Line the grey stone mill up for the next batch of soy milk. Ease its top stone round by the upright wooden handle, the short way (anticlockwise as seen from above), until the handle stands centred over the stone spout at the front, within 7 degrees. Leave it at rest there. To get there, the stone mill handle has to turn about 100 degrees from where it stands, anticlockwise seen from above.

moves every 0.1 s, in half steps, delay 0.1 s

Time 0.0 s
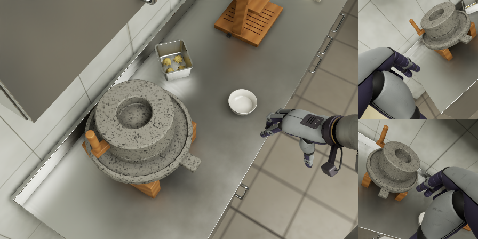C562 R566704340500600500428500569106t516488636i528615637m505616638r482616634 L528713253500600501572501431106t517512636i528385637m506384638r482384634

hold
R480508507494502503500t500506501i499494501m500494500r501494500
R450520516486504509500t500511501i499489501m500488500r501488500
R428528525482504513500t500511501i499487500m500488500r501488500
R417532528479504518500t500506500i500495500m500501500r500495500
R409536531478504524500t500510501i500496501m500498500r500496500
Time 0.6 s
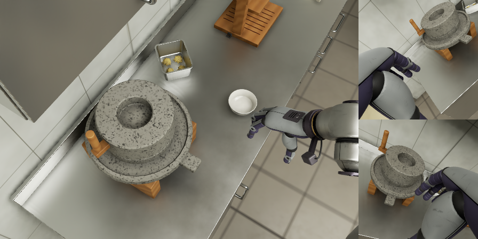C562 R551710345491599487430503571088t517499637i527602638m505605638r483604634 L528713253500600501572501431106t517512636i528385637m505384638r482384634

R409538531479504527500t500501500i500498500m500497500
R410538529478504529500t500502500m500495500r500496500
R411536527478504529500m500495500
R412536528479506530500t500506500i500499500m500498500
R412536528480508533500t501520500i499491501m500494500
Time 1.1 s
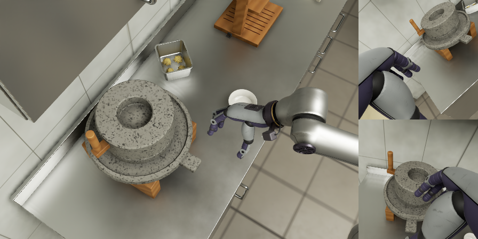C562 R523720352463587466432500573078t517506637i527600638m505601638r484600634 L528713253500600501572501431106t517512636i528385637m506384638r482384634

R417536524481508531500t500502500i500498500m500498500
R415536523481510531500t500494500i500501500m500499500
R415536523481512531500t499488499m500502500
R419536520481514531500m500501500
R422534519482514529500
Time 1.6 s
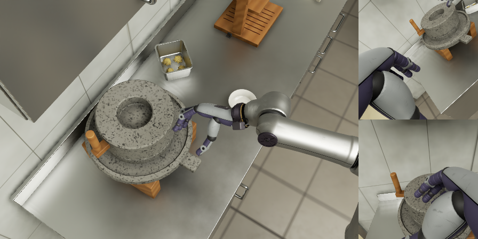C562 R502728357440568457439496579079t516504637i527599639m506600638r484600634 L528713253500600501572501431106t517512636i528385637m505384638r482384634

R422534519482516529500
R423534517485518528500i500501499
R421536517485520528500
R424534514486522526500
R424532514486524526500
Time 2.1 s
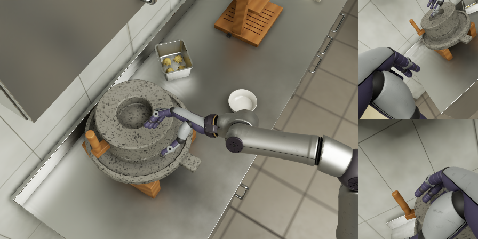C562 R479736362418543461455495589080t516503637i527600638m505600638r484600634 L528713253500600501572501431106t517512636i528385637m506384638r482384634

R424532511487524525500
R426532510489526524500
R429530510490528522500
R430528508491528520500
R433526507494528520500
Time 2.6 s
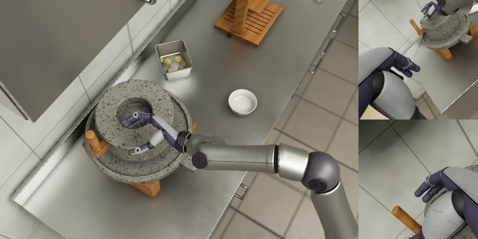C562 R458744366404520480479497598080t516503637i527600638m505600638r484600634 L528713253499600501572501431106t517512636i528385637m506384638r482384634

R434526505493530521500
R446524503495528518500
R461516502497520514500
R477508501498512508500
hold
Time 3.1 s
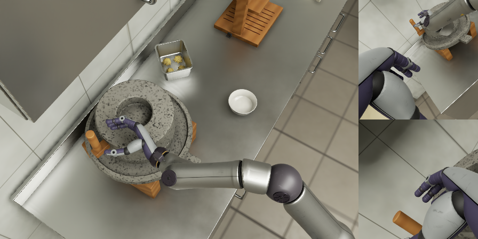C562 R445748368400506500500500600080t516503637i527600638m506600638r484600634 L528713253500600501572501431106t517512636i528385637m506384638r482384634

hold
R500500500
Rt500502500i500498500
R483504502t500507500i499492500m500494500r501494500
R459508505t500513500i499487500m500488500r501489500
R446512503t500513500i499487500m500488500r501488500
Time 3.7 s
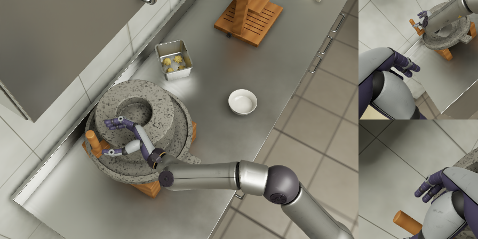C562 R442749368400506500500500600072t516507637i526595638m505597638r484597634 L528713253500600501572501431106t517512636i528385637m506384638r482384634

R448510499t500512500i499487500m500488500r501488500
R454508498t500510500i499488500m500488500r501488500
R460506494t500509500i499489500m500487500r501488500
R472502494t500509500i499489500m500487500r501487500
R480502494t500509500i499489500m500488500r501487500
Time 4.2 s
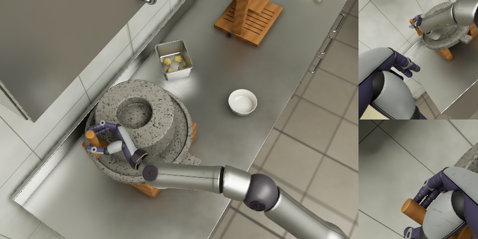C562 R429751368400506500500500600035t516524637i525575638m505576638r486578634 L528713253500600501572501431106t517512636i528385637m505384638r482384634

R490500497t500510500i500496500m500494500r501494500
Rt500501500i500500499m500500499
Rt501505498i500496498m500499498r500497499
Rt502515494i499489496m500495497r500495498
R500500500t503528489i499482494m500491496r500494498
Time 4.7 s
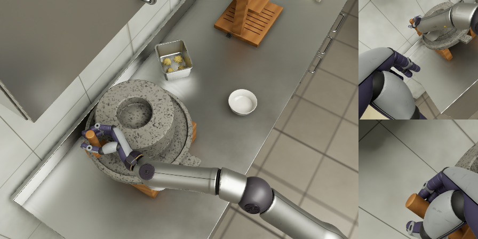C562 R427751367400506500500500600015t517536635i524569637m505567636r487569634 L528713253500600501572501431106t517512636i528385637m506384638r482384634

Ri499483494r500494498
Rt502517493i499483494m500492498
R506500494i499483494r500496499
R512500490499498502500t501516494r500496499
R523500483499492502500i499484495
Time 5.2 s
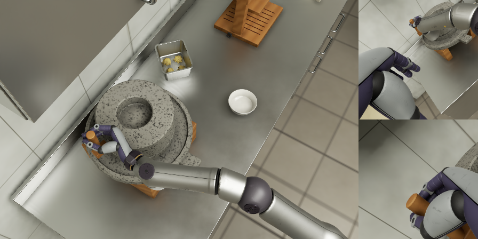C562 R428751367400505499499500600000t518546632i523563636m506560635r487565633 L528713253500600501572501431106t517512636i528385637m506384638r482384634

R533498477500488500500t501514495i499486496m500497500
R550498470500482500500t501510497i499488497m500498500r500498500
R564498466501478503500t500506498i499491497m500500501r500499500
R575498470501476503500t500501500i499492498m500501501
R579498475499474502500t500497501i500495498m500502501r500500501
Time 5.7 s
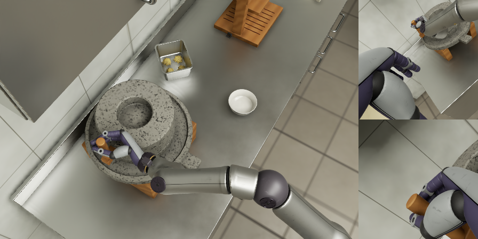C562 R439751359401504484484500599000t518545633i524564637m505560636r487564633 L528713253500600501572501431106t517512636i528385637m505384638r482384634

R585498482499472502500t499495502i500496499r500501500
R585498489499472502500t499494502i500498499
R585498498499472502500t500494501m500501500
R586498505498472504500t499494502i500501500m500504501r500501500
R586498512498472504500t500498502m500504501
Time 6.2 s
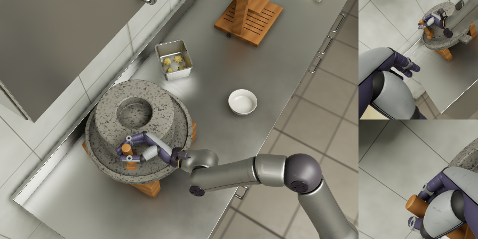C562 R462751356410503457457500590012t517537636i524567638m506564638r487567634 L528713253500600501572501431106t517512636i528385637m505384638r482384634

R584498520499472502500t500500501m500504500
R580500529499472502500i500496499r500497499
R579500535499472502500m500499499
R573500541497472501500i499494498m500498499r500494498
R565500544497474501500i499493498m500497499
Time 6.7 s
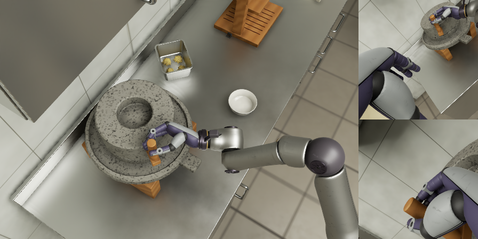C562 R482751363424501435435500576016t517537637i524570639m506569638r487571635 L528713253500600501572501431106t517512636i528385637m505384638r482384634

R554500543498478499500i499492498m500497499r501493497
R545502540500482500500m500497499
R536500535499486502500i499492498m500497499r501493497
R530500529497488501500
R523502521498492499500r501493497
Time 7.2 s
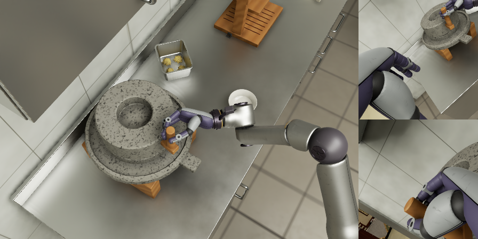C562 R492751371435500424424500565014t517537637i524568638m505567638r487568634 L528713253500600501572501431106t517512636i528385637m505384638r482384634

R517502514500496500500i499492498m500498499
R511502508500498500500
Ri499492497r501492498
Ri499492497
Ri499492497
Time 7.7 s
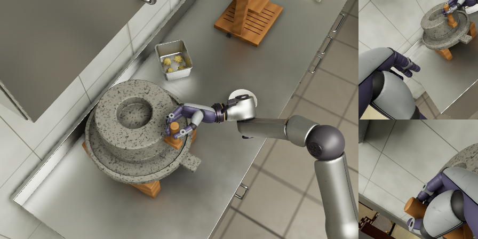C562 R494751373437499422422499563013t517537637i524567638m506566637r487567634 L528713253500600501572501431106t517512636i528385637m505384638r482384634

Rt500498500i499493498m500500499r500494497
R508500502t500493500i500500498m500506500r500498497
R506500501t500488500i501507498m500510499r499506498
R504500502t500484500i501512498m500518500r499512498
R499500502t500482500i502520499m500517501r498520499
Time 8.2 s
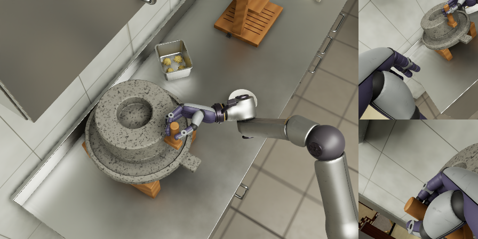C562 R494751373437500422422499563028t517528637i524571637m506574637r486572633 L528713253500600501572501431106t517512636i528385637m505384638r482384634

Rt500481500i502523501m500519501r498518501
R499500502t500481500i502521502m500518501r498521501
R508500511t500482500i502519502m500519500r499516501
R517500523t500487500r499514500
R530496537r499510500
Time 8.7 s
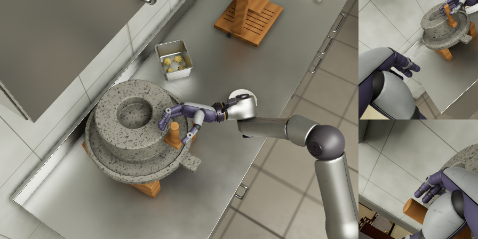C562 R495751375437500422422500563087t517500637i527603638m505603638r484601634 L528713253500600501572501431106t517512636i528385637m505384638r482384634

R541492551m500503500
R549486560
R554482568
R554480568
R548482560
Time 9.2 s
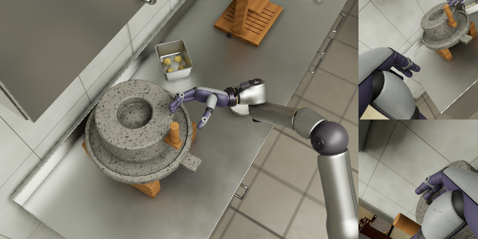C562 R507747391437500422422500563096t517495637i528607639m505608638r483608633 L528713253500600501572501431106t517512636i528385637m506384638r482384634

R540484549500500500500
R527490535
R516494520
hold
hold
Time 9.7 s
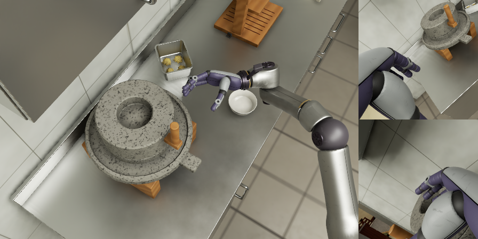C562 R515744401437500422422500563096t517495637i528607639m505608638r483608633 L528713253500600501572501431106t517512636i528385637m506384638r482384634

hold
hold
hold
hold
hold
hold
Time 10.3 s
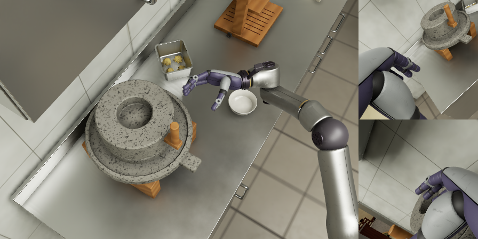C562 R515744401437500422422500563096t517495637i528607639m505608638r483608633 L528713253500600501572501431106t517512636i528385637m506384638r482384634

hold
hold
hold
hold
hold
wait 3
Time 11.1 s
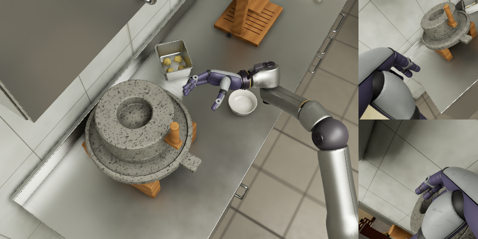C562 R515744401437500422422500563096t517495637i528607639m505608638r483608633 L528713253500600501572501431106t517512636i528385637m505384638r482384634

done
